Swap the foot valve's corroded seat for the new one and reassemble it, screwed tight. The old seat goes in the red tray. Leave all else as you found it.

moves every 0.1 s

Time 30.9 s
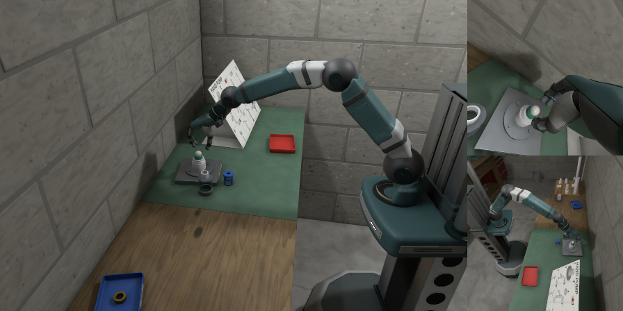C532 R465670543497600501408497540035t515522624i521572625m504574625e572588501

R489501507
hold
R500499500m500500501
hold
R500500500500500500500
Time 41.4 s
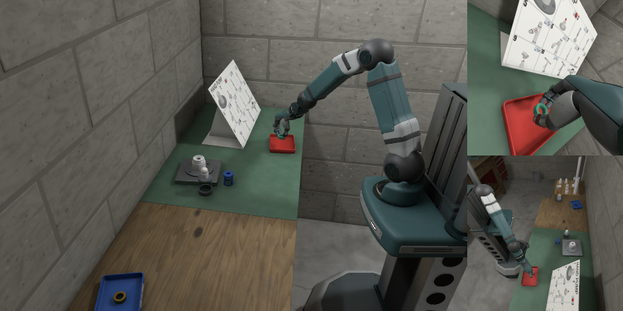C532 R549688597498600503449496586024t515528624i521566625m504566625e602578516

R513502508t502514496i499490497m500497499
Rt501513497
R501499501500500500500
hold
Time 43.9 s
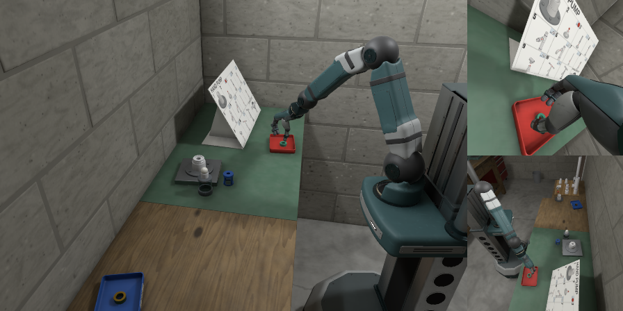C532 R547685591498600503445496583044t515518625i521576625m504576625e603576511

R472492453500489500500
R471492451500489500500
R470492451499489500500
R470492451499488500500
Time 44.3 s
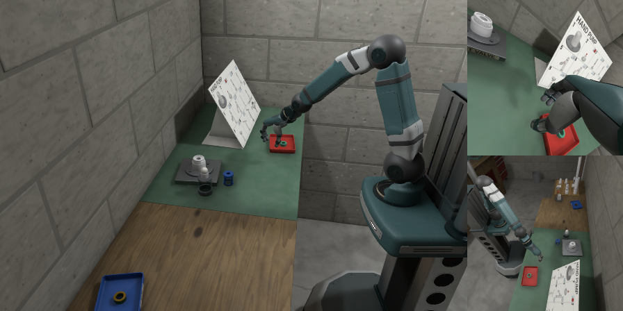C532 R533681568498600503430496572044t515518625i521576625m504576625e604572502

R470492451500488500500
R470492450500488500500
R469492450499487500500
R469492450499487500500
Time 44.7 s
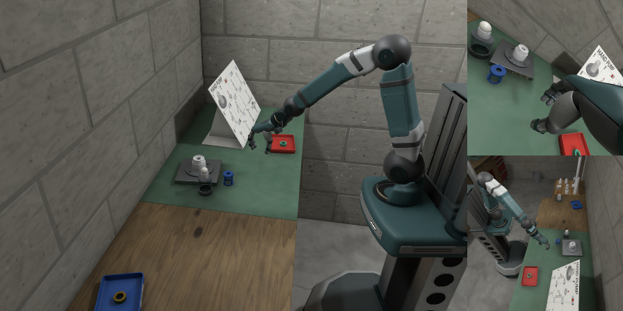C532 R521677548497600503418496557044t515518625i521576625m504576625e604570494

R470492450499488500500
R469491449499488501500
R469491449500487501500
R470492450500487500500
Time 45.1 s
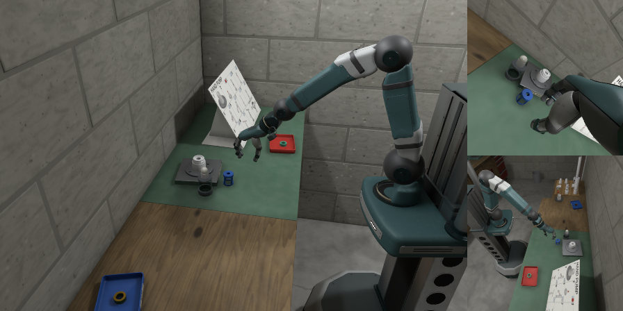C532 R508674527497600502409496540044t515518625i521576625m504576625e603570489

R470492449499488500500
R470492449499488500500
R470492450500488501500
R470492450499489501500
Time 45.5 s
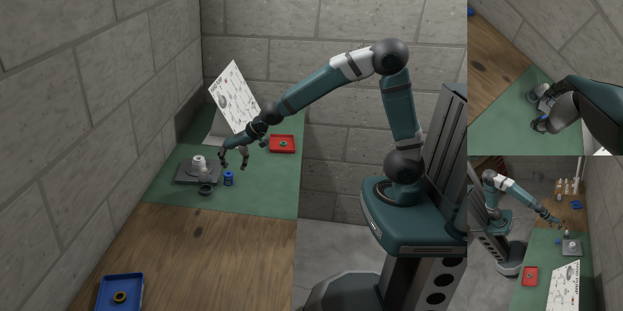C532 R495670507496600502403496523044t515518625i521576625m504576625e599571486

R471492451499490500500
R474492454500490500500
R479494463500492501500
R486496474499495501500
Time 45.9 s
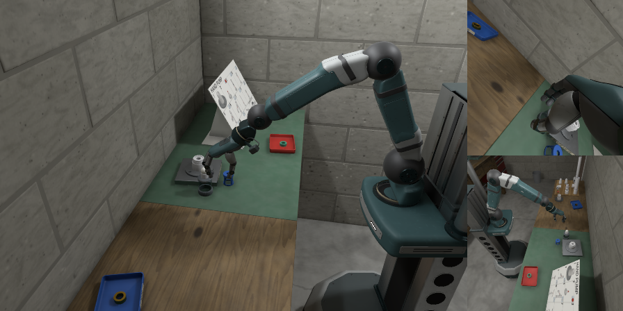C532 R485667490496600501401496510044t515518625i521576625m504577625e593572482

R493498486
R497499494500499500500
hold
hold
hold
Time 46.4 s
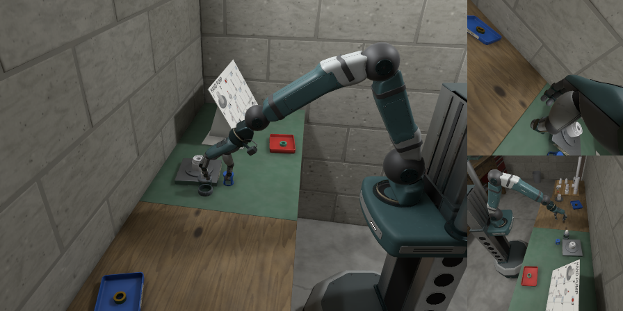C532 R484667488496600501400496509044t515518625i521576625m504577625e592573482

B501500504
B503500514
B506500530
R500500499500500500500 B509500545
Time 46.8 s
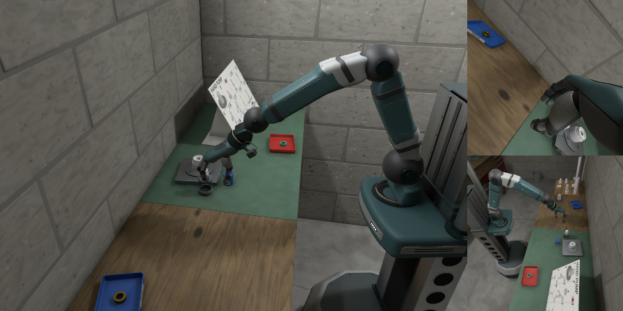C532 R482667481496600500400496505044t515518625i521576625m504577625e591573479

B511501557
R500500499 B513501565
B514501569
B514501570
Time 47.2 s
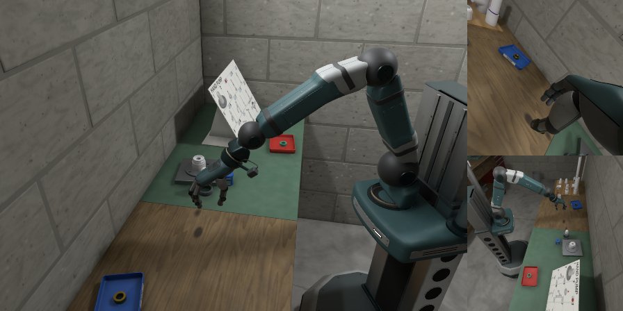C532 R479667450496600499401496486044t515518625i521576625m504577625e586573469

R500500500 B514501568
B513501562
B510501551
B507500538
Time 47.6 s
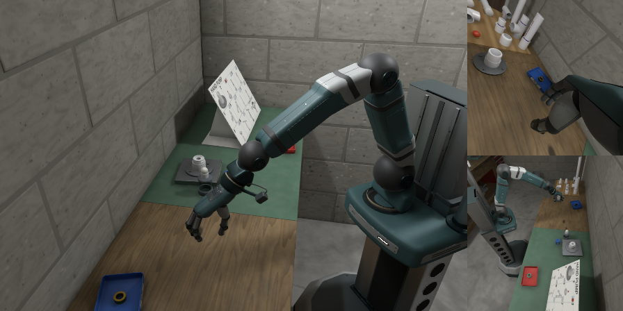C532 R482667420497600499406496467044t515518625i521576625m504577625e583573459

B505500524
R500500501
R499500501
hold
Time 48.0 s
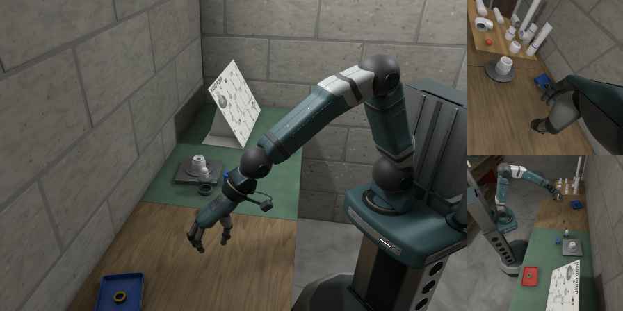C532 R483667413497600499407496463044t515518625i521576625m504577625e583573457

R500500500
hold
hold
hold
R498501500
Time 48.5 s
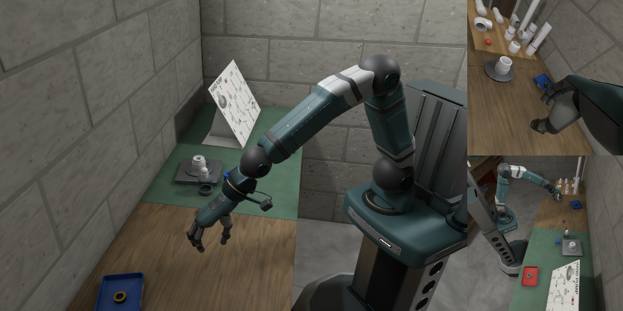C532 R483667414496600499407496463044t515518625i521576625m504577625e583573457

R491503498
R481507495
R468512491500501500500
R459515489
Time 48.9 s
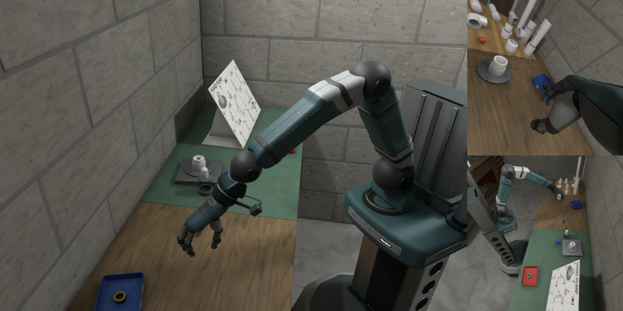C532 R477669412497600499407496464044t515518625i521576625m504577625e575577454

R454516488500501500500
R453517488
R453517488499501501500
R453517488499501501500
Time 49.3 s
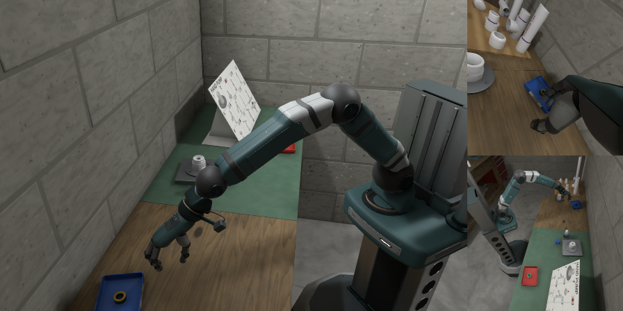C532 R455677407497600499406497465044t515518625i521576625m504577625e558590448

R453517488499501501500
R453517488
R454516489500501501500
R458514490
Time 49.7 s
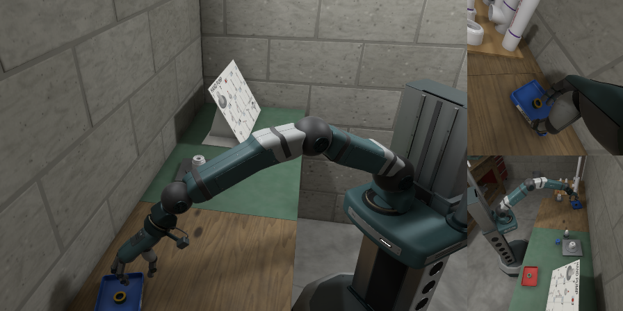C532 R435684402498600499406497467044t515518625i521576625m504577625e543611444

R467511492
R478508494
R489504497
R496501499
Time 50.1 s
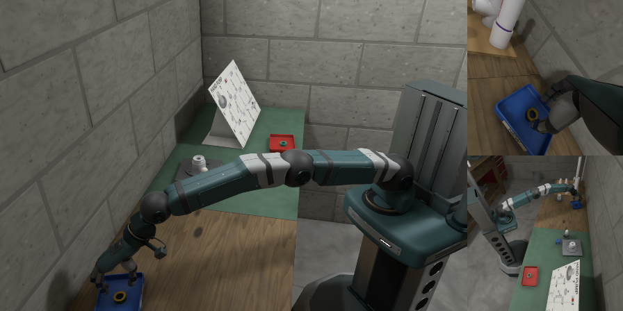C532 R424688399497600499406497467044t515518625i521576625m504577625e535630442

hold
hold
hold
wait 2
R500512500t501504500i500498500m500499500
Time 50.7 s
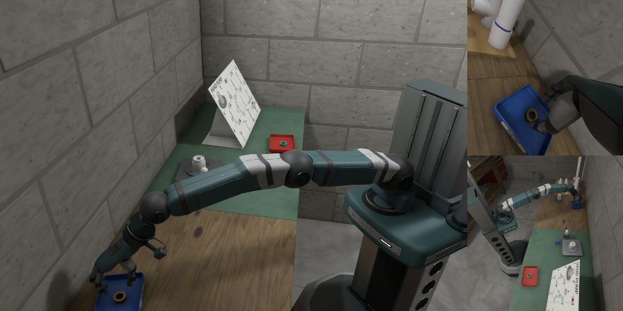C532 R424688399497600499406496467044t515518625i521576625m504577625e535630442

R500523499t501509498i500494499m500497499
R500525499t501505499i500497500m500498500
R500518500t501513497i500491498m500495499
R500510500t499501501i500496501m500491501
